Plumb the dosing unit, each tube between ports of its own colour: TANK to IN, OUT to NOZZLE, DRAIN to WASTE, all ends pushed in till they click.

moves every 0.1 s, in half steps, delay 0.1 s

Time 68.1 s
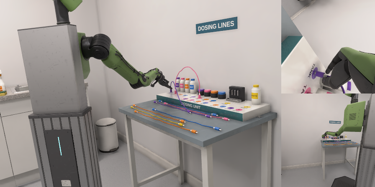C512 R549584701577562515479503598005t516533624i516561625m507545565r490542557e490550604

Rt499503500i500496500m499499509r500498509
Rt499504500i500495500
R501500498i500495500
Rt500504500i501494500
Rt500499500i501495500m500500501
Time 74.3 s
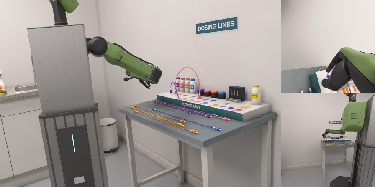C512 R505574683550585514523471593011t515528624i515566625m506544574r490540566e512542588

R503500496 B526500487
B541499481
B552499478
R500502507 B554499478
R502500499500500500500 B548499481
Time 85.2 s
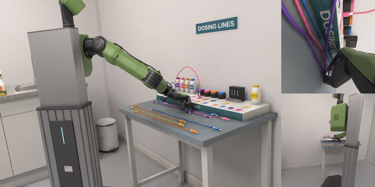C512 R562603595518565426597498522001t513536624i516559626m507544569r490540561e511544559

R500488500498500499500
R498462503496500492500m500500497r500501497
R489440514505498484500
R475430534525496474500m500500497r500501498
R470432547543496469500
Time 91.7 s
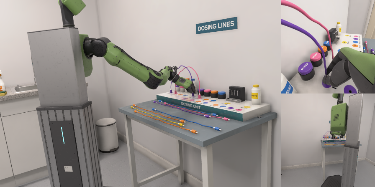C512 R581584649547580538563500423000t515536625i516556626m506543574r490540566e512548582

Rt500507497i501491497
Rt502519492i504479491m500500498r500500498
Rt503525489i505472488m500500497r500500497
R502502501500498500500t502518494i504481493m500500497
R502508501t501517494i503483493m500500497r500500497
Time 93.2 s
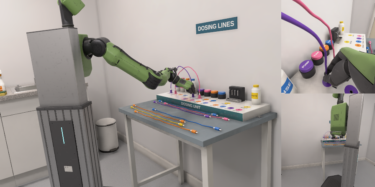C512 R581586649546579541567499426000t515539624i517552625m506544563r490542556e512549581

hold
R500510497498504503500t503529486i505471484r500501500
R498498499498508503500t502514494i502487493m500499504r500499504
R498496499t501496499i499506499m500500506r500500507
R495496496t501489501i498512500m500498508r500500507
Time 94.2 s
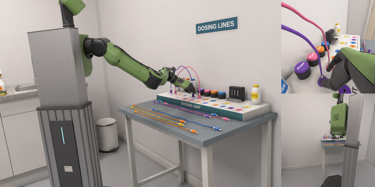C512 R577584645549579537563496423012t515527624i515567625m506543573r490541566e513548577

R442472471496500492500
R428474503496480495500
R419482542498458499500m500500501
R412488564499444502500
R411488569500442503500
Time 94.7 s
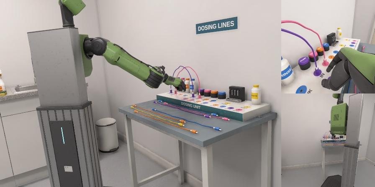C512 R558578649542578546580493440012t515528624i515566625m507543574r490541566e513545568

R412490564502442501500
R416490559502446501500
R431494546502456501500
R448496533503468500500
R471498518
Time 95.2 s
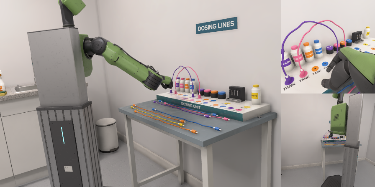C512 R539576662519578560597493478012t515528624i515566625m507543574r490541566e511547566

R490500507500494500500
hold
hold
hold
B492500502
B478500506
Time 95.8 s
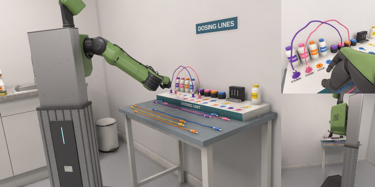C512 R537576663518578560598493480012t515528624i515566625m507543574r490541566e510548565

B461500511
B449499515
B442499517
B440499517
B443499515
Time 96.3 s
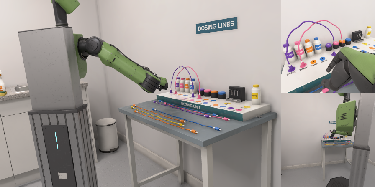C512 R528575647515578561599493484012t515528624i515566625m507543574r490541566e505548546

B452499514
R499500502 B465500510
B481500505
hold
hold
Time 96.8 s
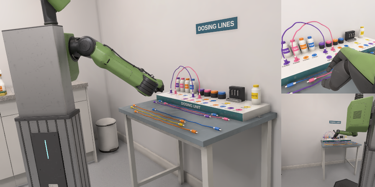C512 R522575632513577562599493488012t515528624i515566625m507543574r490541566e503548534

hold
hold
hold
hold
hold
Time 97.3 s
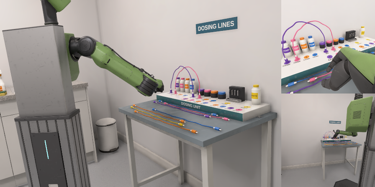C512 R522575634513578562599493488012t515528624i515566625m507543574r490541566e503548534

hold
hold
R496510483495492496500
R494524465491482492500
R491536444485470490500
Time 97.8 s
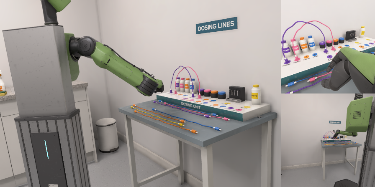C512 R521577632512579560599491492012t515528624i515566625m507543574r490541566e506543530

R490542435480462490500
R488544438474458493500
R484544451470460498500
R484550473475466504500
R488554487482470514500
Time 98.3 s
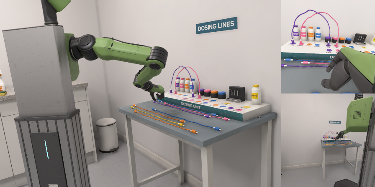C512 R518587618499589545596487527012t515528624i515566625m507543574r490541566e520508532

R494546495493476517500
R497532500500482516500
R497516503502490510500
hold
hold
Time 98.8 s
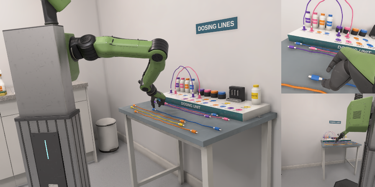C512 R516596617482590540591500542012t515528624i515566625m507543574r490541566e520507533

R502500501
hold
hold
R498510509508494507500
R494520516515486510500
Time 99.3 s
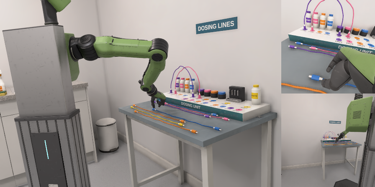C512 R516596617481590540590500543012t515528624i515566625m507543574r490541566e519509531

R490524520519482512500
R487522521520484510500
R488520519516490506500
R492516512510496501500
R495510506
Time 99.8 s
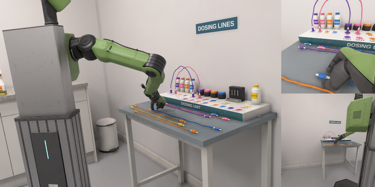C512 R513602622469581550585500553012t515528624i515566625m507543574r490541566e511528521

hold
Rt499500500
hold
Rt498503500i500496500
Rt499504500
Ri501495500
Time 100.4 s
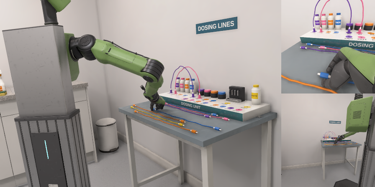C512 R513602623469580551584499554010t516529624i515564625m507543574r490541566e510529520

Rt499504500i501495500
Rt498504500i500495500
Rt498504500i500495500
Rt498502500i500499500
Rt499506498i501494498m500500499
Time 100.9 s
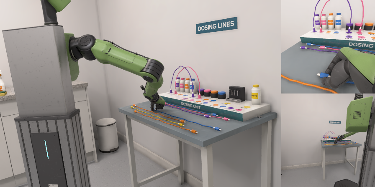C512 R513602623469580551584499554004t517532625i516559626m507543574r490541566e510529520

Rt500513495i502488495m500500497r500500497
Rt500517493i503483493
Rt500517494i503485494m500500497r500500497
Rt499514496i502487496m500500497r500500497
R502500501500500500500t499508498i501492498m500500497
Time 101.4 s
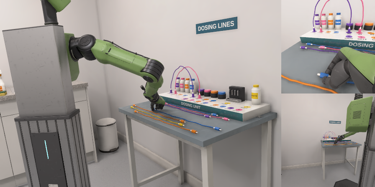C512 R513602622469580551585499553001t517534624i516557625m507543571r490541562e510529520

Rt499507498i501493498m500500497r500500497
R500502500t499509498i501491497m500500497r500501497
R500498500m500500497
R501482498494502500500t500511497i502490496m500500497r500501497
R505462504490502496500t500509497i502491497m500500497r500501498
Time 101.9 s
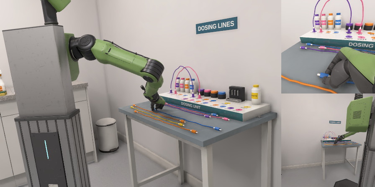C512 R513602622469581551585499553002t516533624i516558625m507544567r490542558e512527521

R518446522490494481500t500508498i501493498
R534440540492486464500m500501498r500501499
R547438547494480452500t501507498r500501500
R555440546495478448500
R558448540494478447500t501508497i501492497
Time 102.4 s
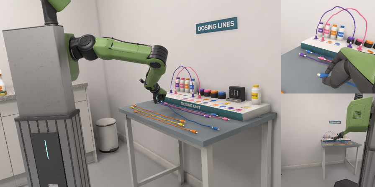C512 R522588630488590542577482562003t516533624i516558626m507545563r490543556e519513531

R560454534492478445500t501510497i502490497
R561464527489480445500t501512496i502489496
R561474524487480446500t501514496i502488495r500500499
R560486523487484446500t501515495i502486494
R558492527485486447500t502517494i503485494
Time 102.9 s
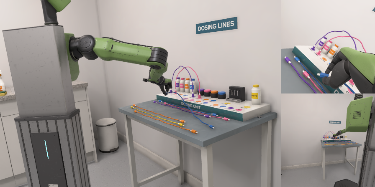C512 R539579637524591535548458577002t516534624i516557625m507545563r490543556e516521532

R553496533483490450500
R547494541481492452500m500500499
R543492548479494455500
R542490555475496459500
R542490561471496461500
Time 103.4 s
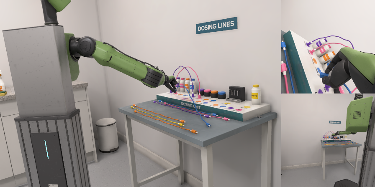C512 R553577646558578524524456587002t517534624i518557625m507545563r490543556e506545543

R544488562465496464500
R546492562460494467500
R545500558456492472500
R540514554455488476500
R535524545458488481500
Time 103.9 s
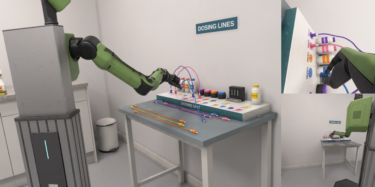C512 R564576661577564503510483598002t517534624i518557625m507545562r490543556e496551571

R527538529472490489500
R521544516489494498500
R512532505
R506512500t502511497i500489496
Rt501507498i499494498
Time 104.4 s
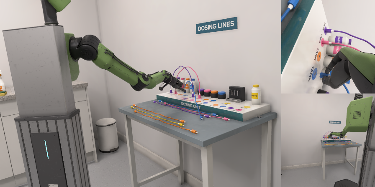C512 R570585667580559498504499600002t517534624i518557625m507545562r490543556e493549582

Rm500500501
Rr500500501
hold
R499502502495496496500
R500506503488490489500
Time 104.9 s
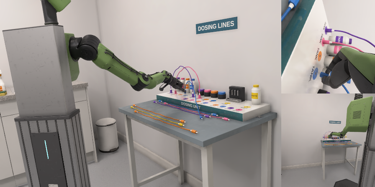C512 R570585666581559498503499600003t518534624i516558625m507545563r490543556e493549582

R500508503486488488500
R499504502
R497502500
R498504499
R500508500
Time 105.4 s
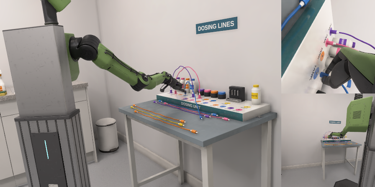C512 R570586667584554499498505600003t518534624i516558625m507545563r490543556e493549582

R500510500500498500500
R499506502
hold
R500504500t500508498i501491497
Rt501510497i502489496
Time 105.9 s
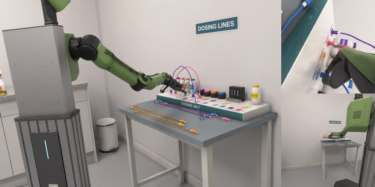C512 R570587667584554500497505600003t517534624i516558625m507545563r490543556e492549582

Rt501512497i502487496
Rt501514496i502486495r500500499
Rt502516495i503485494
Ri503484493m500500499
R501506498t502523491i504478490
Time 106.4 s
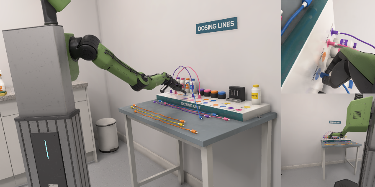C512 R570587667584554500497505600002t517534624i516557625m507545563r490543556e492549582

R501510496t503527488i505474487
R501516496t503528488i505473487
R502520494
R501520496
hold
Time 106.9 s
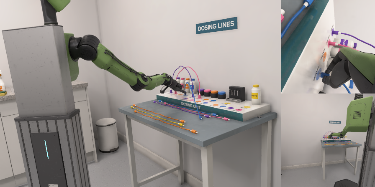C512 R570588667584554501496505600001t516535624i516558625m507545562r490543556e492550582

hold
hold
hold
hold
Rt505526489i505473487
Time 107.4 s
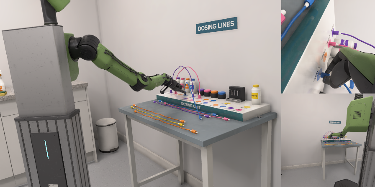C512 R569588667584554501496504600001t515535624i516558625m507545562r490543556e492550582

R501508498t502513496i502487495
R502502501t500499500i500501500
R502500501497500500500t500498500i500502500
R502498501
R501492498500500500500
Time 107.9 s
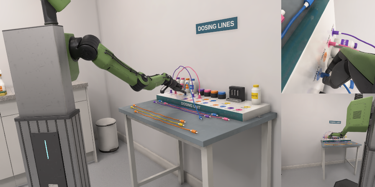C512 R570588667584554500496506600004t515533624i516560625m507545562r490543556e492550582

R501484498504502501500
R504480498504502501500
R504480498504502501500
R503486500503502500500
Rm500500502r500499502
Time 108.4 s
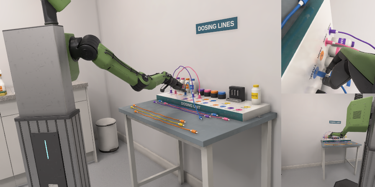C512 R570584667584554500498503600005t516533624i516560625m507545562r490543556e493549581

Rt499500500i499501500m500499507r500498506
Rm500499505r500498508
Rt499503500i500497500m499499510r500498508
R501500498t500504500i501496500
Ri501495500
